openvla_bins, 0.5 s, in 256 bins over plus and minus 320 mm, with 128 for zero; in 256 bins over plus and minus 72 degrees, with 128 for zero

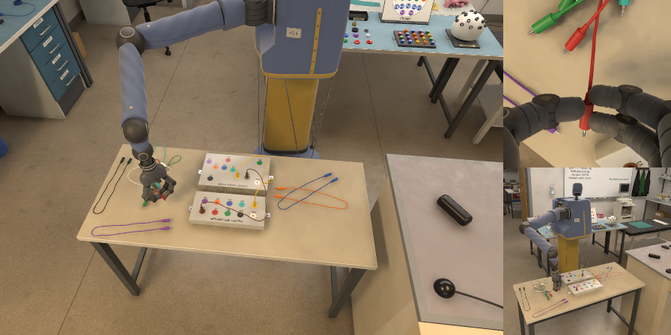R -387 123 1429, 8 71 70, 71 -54 45, 3, tips 0 -13 159, 15 11 160, -15 13 161. Base. Camera 1249, 0 -64 -77

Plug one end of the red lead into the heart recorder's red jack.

116 84 99 120 142 134 0 128 129 127 128 127 128 128 127 128 128 128 128
